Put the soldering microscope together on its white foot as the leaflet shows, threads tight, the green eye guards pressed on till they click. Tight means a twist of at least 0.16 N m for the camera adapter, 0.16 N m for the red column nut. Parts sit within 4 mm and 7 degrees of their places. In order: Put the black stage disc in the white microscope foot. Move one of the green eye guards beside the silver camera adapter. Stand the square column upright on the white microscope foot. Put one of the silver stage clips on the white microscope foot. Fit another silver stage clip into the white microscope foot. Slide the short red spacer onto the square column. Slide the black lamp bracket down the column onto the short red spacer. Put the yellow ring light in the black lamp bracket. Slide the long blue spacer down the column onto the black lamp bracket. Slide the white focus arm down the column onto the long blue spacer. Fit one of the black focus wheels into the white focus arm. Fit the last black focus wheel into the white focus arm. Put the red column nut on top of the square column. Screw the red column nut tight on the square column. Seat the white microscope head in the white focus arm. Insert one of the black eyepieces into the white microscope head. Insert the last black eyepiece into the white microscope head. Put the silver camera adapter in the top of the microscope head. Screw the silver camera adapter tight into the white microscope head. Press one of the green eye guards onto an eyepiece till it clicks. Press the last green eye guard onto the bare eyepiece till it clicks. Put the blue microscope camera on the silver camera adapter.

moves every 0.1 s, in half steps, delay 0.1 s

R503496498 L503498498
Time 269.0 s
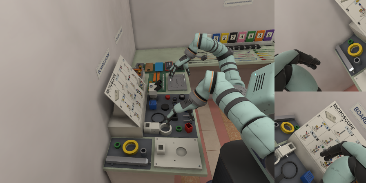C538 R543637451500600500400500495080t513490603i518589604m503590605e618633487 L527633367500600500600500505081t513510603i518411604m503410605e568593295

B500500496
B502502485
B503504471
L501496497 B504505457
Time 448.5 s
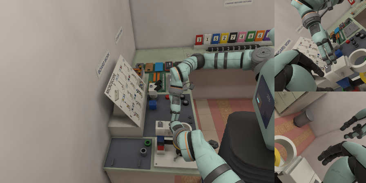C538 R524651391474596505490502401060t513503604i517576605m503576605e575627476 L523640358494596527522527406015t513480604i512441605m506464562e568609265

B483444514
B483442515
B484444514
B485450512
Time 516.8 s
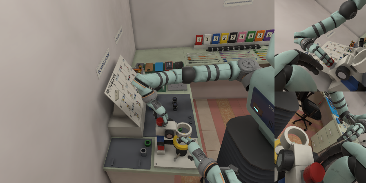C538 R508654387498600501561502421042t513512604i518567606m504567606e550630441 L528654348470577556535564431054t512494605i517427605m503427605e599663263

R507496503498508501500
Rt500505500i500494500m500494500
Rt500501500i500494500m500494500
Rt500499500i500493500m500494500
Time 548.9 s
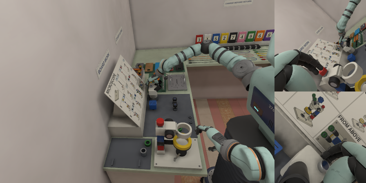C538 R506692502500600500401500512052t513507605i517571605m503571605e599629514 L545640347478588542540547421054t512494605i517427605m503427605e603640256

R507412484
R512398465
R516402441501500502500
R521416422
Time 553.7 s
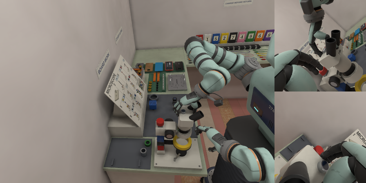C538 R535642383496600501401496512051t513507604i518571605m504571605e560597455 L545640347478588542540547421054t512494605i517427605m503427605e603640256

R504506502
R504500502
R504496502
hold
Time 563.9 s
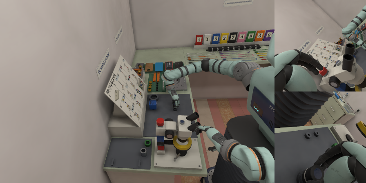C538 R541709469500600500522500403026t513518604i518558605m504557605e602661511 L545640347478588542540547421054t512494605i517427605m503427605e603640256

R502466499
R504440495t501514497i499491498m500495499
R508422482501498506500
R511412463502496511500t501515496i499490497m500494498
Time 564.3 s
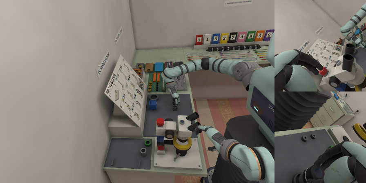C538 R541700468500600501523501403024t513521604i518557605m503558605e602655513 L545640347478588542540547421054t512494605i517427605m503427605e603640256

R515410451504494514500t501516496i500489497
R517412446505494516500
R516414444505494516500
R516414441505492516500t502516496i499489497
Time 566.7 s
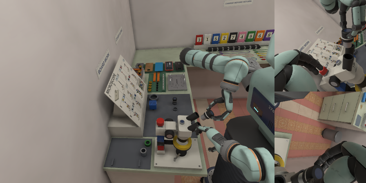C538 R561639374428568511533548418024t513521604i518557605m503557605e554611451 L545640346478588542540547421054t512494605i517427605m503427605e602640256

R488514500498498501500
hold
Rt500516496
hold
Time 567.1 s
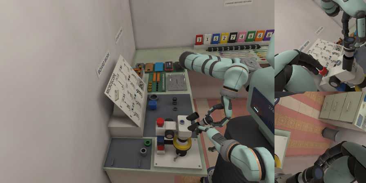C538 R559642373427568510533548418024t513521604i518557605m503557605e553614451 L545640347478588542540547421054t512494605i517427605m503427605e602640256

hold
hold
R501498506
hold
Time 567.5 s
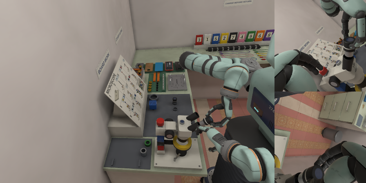C538 R559642373427568510533548418024t513521604i518557605m503557605e553614451 L545640346478588542540547421054t512494605i517427605m503427605e603640256

hold
hold
hold
R502500503499498503500
R502500503497496507500
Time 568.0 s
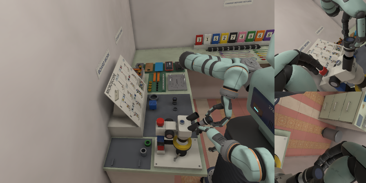C538 R559642373427567509533548419024t513521604i518557605m503557605e553614451 L545640346478588542540547421054t512494605i517427605m503427605e603640256

R503500505497496507500
R503502505497496507500e497520502
R499502503
hold
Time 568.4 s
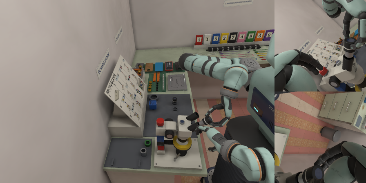C538 R558643373424564506533547418024t513521604i518557605m503557605e552617452 L545640347478588542540547421054t512494605i517427605m503427605e603640256

R499500503
hold
R499500503
R498502504
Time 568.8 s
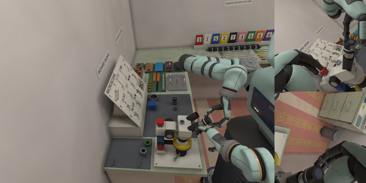C538 R558644373424564506533547418024t513521604i518557605m503557605e552618452 L545640347478588542540547421054t512494605i517427605m503427605e603640256

R493506504
R490508503
R489510504
R490510503
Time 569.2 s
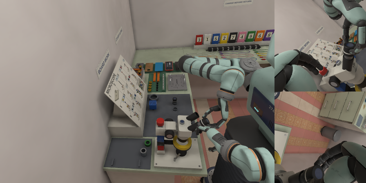C538 R555646374424564506533547418024t513521604i518557605m503557605e552621453 L545640347478588542540547421054t512494605i517427605m503427605e603640256

R492506502
R495502503
hold
hold
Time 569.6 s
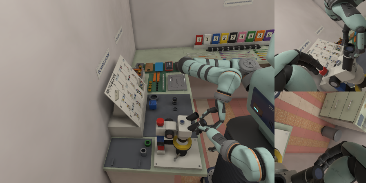C538 R554647374424564506533547418024t513521604i518557605m503557605e552623454 L545640347478588542540547421054t512494605i517427605m503427605e603640256

Rt500512497i499492498m501496499
R504496502t500504499i500497499m500499500
Rt500499500i500501500m500501500
Rt500499500i500501500m500501500
Rt500498500i500502500m500502500
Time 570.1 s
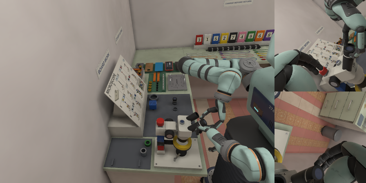C538 R554647374424564506533547418027t513519604i518558605m503559605e552623454 L545640347478588542540547421054t512494605i517427605m503427605e603640256

R507494503t500498500i500502500m500502500
R523478507t500494500i500506500m500506500
R535462516498502497500t500493500i500507500m500507500
R524460551497504490500t500495500i500506500
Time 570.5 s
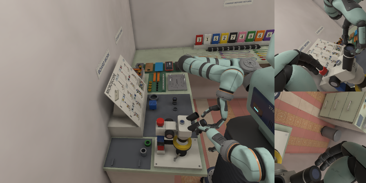C538 R558643375424565506533547418037t513514604i518563605m503564605e553617455 L545640347478588542540547421054t512494605i517427605m503427605e603640256

R500466586496506486500e522502596
R486472606496508481500e533518606
R483474608496508481500
R484476605496508481500
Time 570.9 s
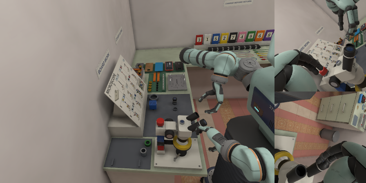C538 R556637396433574507535539415042t512512604i518566605m503567605e560619477 L545640347478588542540547421054t512494605i517427605m503427605e603640256

R484478605496508481500
R484488605498508480500e567526593
R485500607497510479500
R482514606497510479500
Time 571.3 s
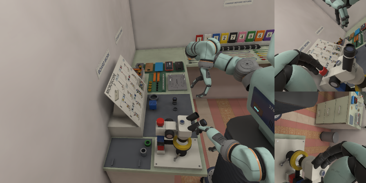C538 R553636418445583507535531412042t512512604i518567605m503567605e575624498 L545640347478588542540547421054t512494605i517427605m503427605e603640256

R483526604497510479500
R486542597497508479500
R486554590495508480500
R486566583496508481500e563530532
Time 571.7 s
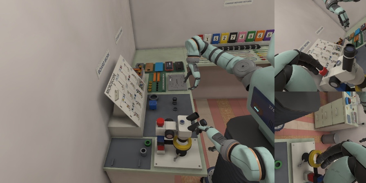C538 R550643437458590507534523409042t512512604i518567605m503567605e589628509 L545640347478588542540547421054t512494605i517427605m503427605e603640256

R487574575498508480500e552532525
R489578572499508482500e544534518
R490580569499508482500
R490582569497508483500
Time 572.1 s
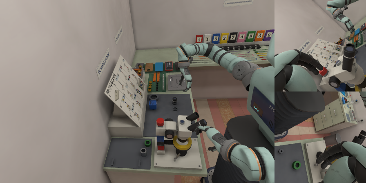C538 R547662455473596505531514406042t512512604i518567605m503567605e604637516 L545640347478588542540547421054t512494605i517427605m503427605e603640256

R490582569497508483500
R492582568498508480500
R492582568498508480500
R490582569497508483500
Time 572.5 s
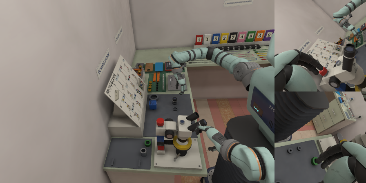C538 R545680470487599503527506404042t512512604i518567605m503567605e608644517 L545640347478588542540547421054t512494605i517427605m503427605e603640256

R489582567497508483500
R490578562498506485500
R494572552499506487500
R498560532499504491500
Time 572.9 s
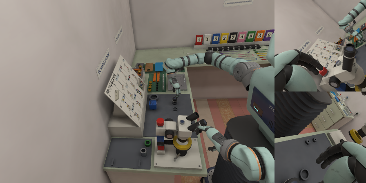C538 R543697483499600500523500403042t512512604i518567605m503567605e607652515 L545640347478588542540547421054t512494605i517427605m503427605e603640256

R501544513
R502524503
hold
hold
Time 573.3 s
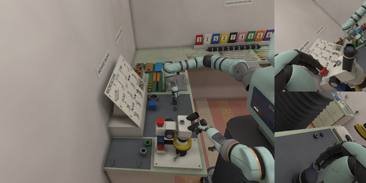C538 R543704485500600500522500402042t512512604i518567605m503567605e607656514 L545640347478588542540547421054t512494605i517427605m503427605e603640256

R502496499502500499500
hold
hold
hold
hold
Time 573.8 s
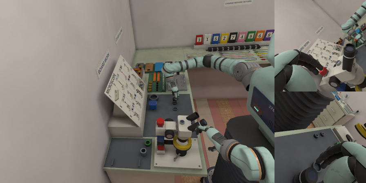C538 R543704485501600500522500402042t512512604i518567605m503567605e606656514 L545640347478588542540547421054t512494605i517427605m503427605e603640256

hold
R502496496
hold
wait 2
R502510499t500506500i500495500m500495500
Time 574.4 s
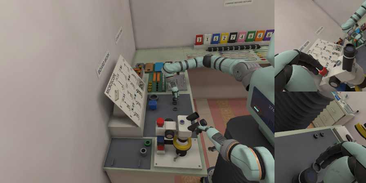C538 R543704484501600500522500402042t512512604i518567605m503567605e606656514 L545640347478588542540547421054t512494605i517427605m503427605e603640256

R502522499
R503522501i500495500m500495500
R503516501499500503500t500504500i500495500m500495500
Rt500504500i500495500m500495500
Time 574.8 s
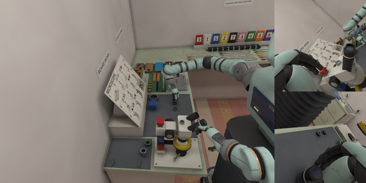C538 R543709485500600500522500402031t513518604i518561605m503561605e606659513 L545640347478588542540547421054t512494605i517427605m503427605e603640256

R503500498500500500500t500504500i500496500m500495500
Rt500501500m500495500
R502496499t500502500m500499500
R502492499t501510498i499495499m500498499
R502468499t502517496i499491498m501497498
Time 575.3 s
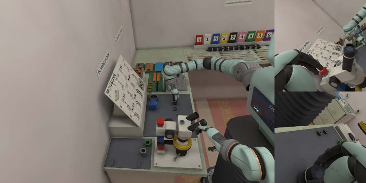C538 R543709484500600500522500402027t512518605i518558605m503557606e606659513 L545640347478588542540547421054t512494605i517427605m503427605e603640256

R502442496501498502500t502518495i499489497m501495498
R507424477504494507500t501518495i500488497m501493498
R512414458504490511500
R517414443506488515500
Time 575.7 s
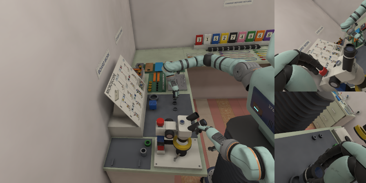C538 R543696481497600502525503403024t513521604i518557605m504558605e607650516 L545640347478588541540547421054t512494605i517427605m503427605e603640256

R519414435507486516500
R518416433507484516500e491468501
R518416433507484516500
R518416433509484518500
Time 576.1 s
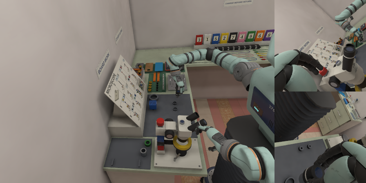C538 R547678468484598508535513407024t512521604i519557605m504557605e607641516 L545640347478588542540547421054t512494605i517427605m503427605e603640256

R518418433509484518500
R518418433507486516500
R517418431506484518500
R518420429507484519500
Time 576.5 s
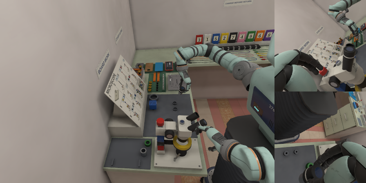C538 R550661453470595512542525413024t512521604i519557605m504557605e599633514 L545640347478588541540547421054t512494605i517427605m503427605e603640256

R520424425509484518500
R524434418510482520500
R524444411510482520500
R524456407507484519500
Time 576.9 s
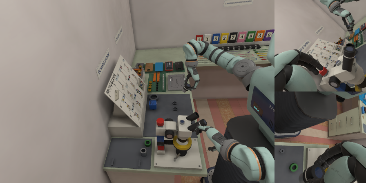C538 R553646437455588514548538421024t512521604i519557605m504557605e584626505 L545640347478588541540547421054t512494605i517427605m503427605e603640256

R525466401507484519500e412474422
R526478399509482518500t503517495e412476411
R526486399509482518500
R527492398507484519500
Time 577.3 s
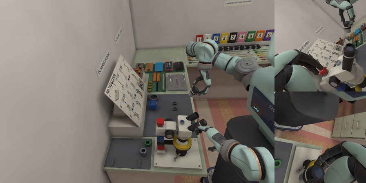C538 R558640415441580514552550431024t513521604i519557605m504557605e566619487 L545640347478588541540547421054t512494605i517427605m503427605e603640256

R527498398507484519500
R526500403507484516500
R521500413506486515500e465484395
R504510444503490510500e476510435
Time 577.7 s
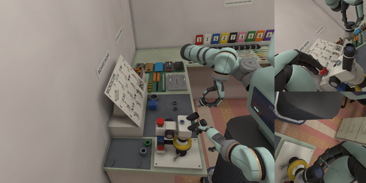C538 R563639394430570512551562441024t514521604i519557605m504557605e556611463 L545640347478588542540547421054t512494605i517427605m503427605e603640256

R486518476500494504500
R486514497
hold
hold
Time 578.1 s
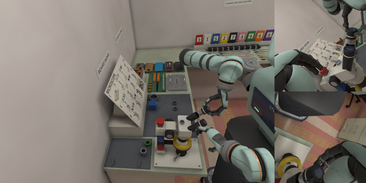C538 R560642388427568511551564443023t514521604i519557605m504557605e555614460 L545640347478588542540547421054t512494605i517427605m503427605e603640256

hold
R502498499498498501500
R498502501497496502500
R497502502
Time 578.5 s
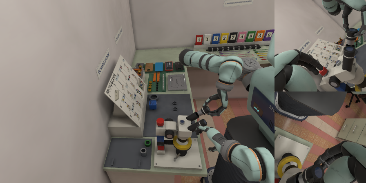C538 R560643388427567509552564443023t514521604i519557605m504557605e554616460 L545640346478588542540547421054t512494605i517427605m503427605e603640256

R498502504
R498502504t500517495
R495504503
R492506502
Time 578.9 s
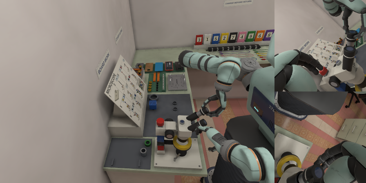C538 R559644388426567508552564443023t514521604i519557605m504557605e554617461 L545640347478588542540547421054t512494605i517427605m503427605e603640256

R490508503
R490510503
R490510503
R492506502
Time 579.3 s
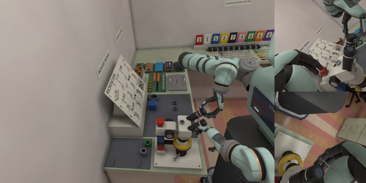C538 R557646388426567508552564443024t513521604i519557605m504557605e554621461 L545640347478588542540547421054t512494605i517427605m503427605e603640256

R495504503
hold
hold
hold
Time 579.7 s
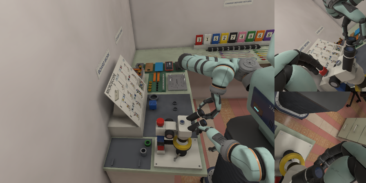C538 R555647389426567508552564443023t513521604i519557605m504557605e554622462 L545640347478588542540547421054t512494605i517427605m503427605e603640256

hold
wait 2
R502498503
hold
hold
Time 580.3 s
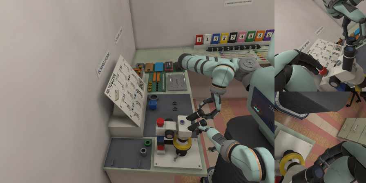C538 R555647389426567508552564443023t513521604i519557605m504557605e554622462 L545640347478588542540547421054t512494605i517427605m503427605e603640256

R503496501t500513497i499491498m500494498
Rt500504499i500497499m500498499
R504496502t500499500i500501500m500501500
Rt500499500
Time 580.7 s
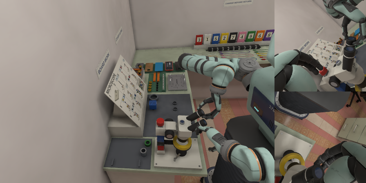C538 R555647389426567508552564443026t513520604i519558605m504558605e554622462 L545640347478588542540547421054t512494605i517427605m503427605e603640256

Rt500499500i500502500m500502500
R505494501t500498500i500502500m500503500
R518474499499502498500t500495500i500506500m500506500
R527448498498504497500t500490500i499510500m500510500
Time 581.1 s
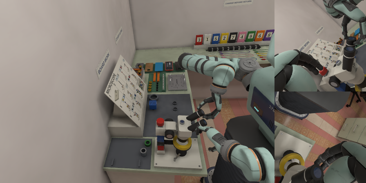C538 R557645388427568508552563443031t513517604i519561606m504562606e554619462 L545640347478588542540547421054t512494605i517427605m503427605e603640256

R499426498494512494500t500492500i499508500m500508500e510454501
R460414499489522490500e510466501
R429422498487526487500
R410440498485526486500
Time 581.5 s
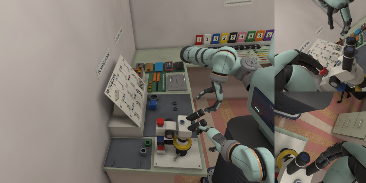C538 R550629388434574513548555432047t513510605i518569606m504569606e556610461 L545640347478588542540547421054t512494605i517427605m503427605e603640256

R397464499486526488500
R392484499487526489500
R392494499487526489500e485526471
R390498498487526489500e485526463
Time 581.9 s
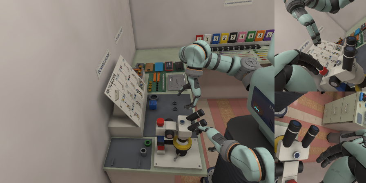C538 R527624387445582517538543418047t513510605i518569606m504569606e555613458 L545640347478588542540547421054t512494605i517427605m503427605e603640256

R390508498486528488500e486526462
R395518500486528488500e488526456
R402536500486530488500
R414552500486530488500
